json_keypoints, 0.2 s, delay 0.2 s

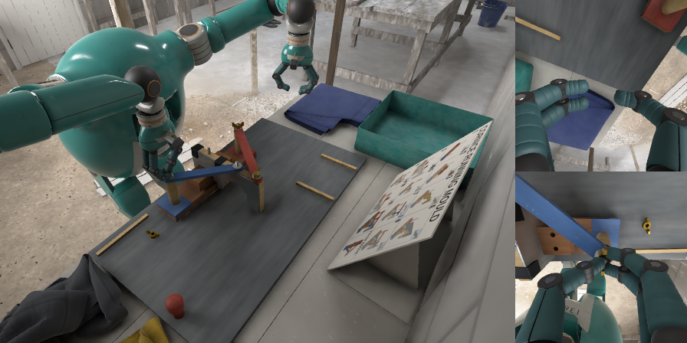R 329 -132 151, 0 1 -100, 3 -100 -1, 0, tips 0 -4 140, 12 13 145, -12 9 144. L 428 305 204, 0 -1 -100, -94 -35 1, 28, tips 0 24 129, 12 -22 131, -12 -22 131. Base. Camera 871 -473 686, -45 59 -67, 81 59 -2
{"right": {"points": [329.1, -133.2, 271.1, 328.8, -122.2, 151.2, 329.3, -142.2, 151.0], "thumb": [0.0, -3.8, 139.6], "index": [11.5, 12.5, 145.4], "middle": [-11.5, 9.4, 144.0]}, "left": {"points": [428.2, 306.3, 323.6, 405.3, 296.3, 203.8, 450.5, 313.0, 203.5], "thumb": [0.0, 23.5, 128.9], "index": [11.5, -21.8, 130.7], "middle": [-11.5, -21.9, 130.8]}, "base": [0.0, 0.0, 0.000]}

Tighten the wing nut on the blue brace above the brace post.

{"right": {"points": [330.8, -133.2, 269.1, 335.0, -124.4, 149.1, 325.9, -142.3, 149.2], "thumb": [0.0, 13.9, 128.7], "index": [11.5, -8.9, 135.1], "middle": [-11.5, -6.8, 136.2]}, "left": {"points": [428.3, 306.4, 323.6, 405.1, 296.2, 203.8, 450.9, 313.2, 203.5], "thumb": [0.0, 23.4, 128.9], "index": [11.5, -21.9, 130.8], "middle": [-11.5, -22.2, 130.9]}, "base": [0.2, 0.0, 0.000]}
